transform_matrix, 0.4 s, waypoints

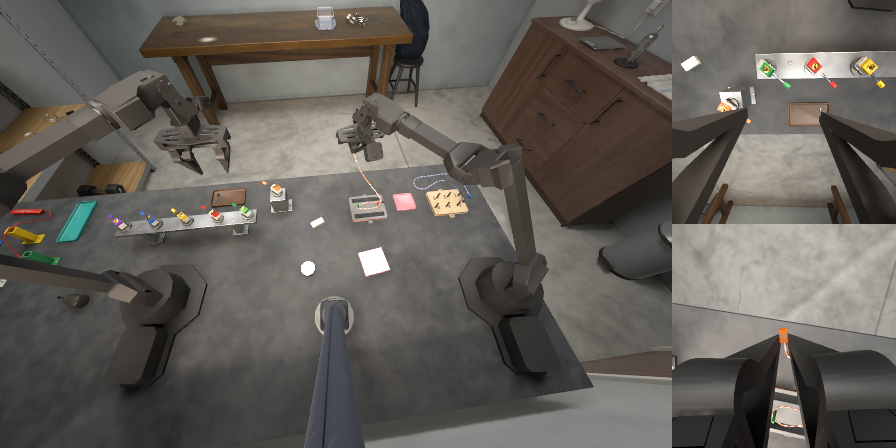R 517 -77 119, 23 16 -96, 30 -95 -9, 6. L 331 301 234, -1 -3 -100, -2 100 -3, 66. Camera -92 -2 653, 51 -1 -86, -2 -100 0
right matrix: 0.925 0.303 0.229 0.517 0.271 -0.949 0.160 -0.077 0.266 -0.085 -0.960 0.119; gripper: 0.006
left matrix: -1.000 -0.019 -0.013 0.331 -0.019 0.999 -0.029 0.301 0.014 -0.029 -0.999 0.234; gripper: 0.066

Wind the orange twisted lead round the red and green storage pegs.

right matrix: 0.817 0.514 0.261 0.511 0.470 -0.856 0.217 -0.029 0.335 -0.055 -0.941 0.060; gripper: 0.002
left matrix: -1.000 -0.016 -0.012 0.331 -0.015 1.000 -0.027 0.301 0.013 -0.026 -1.000 0.234
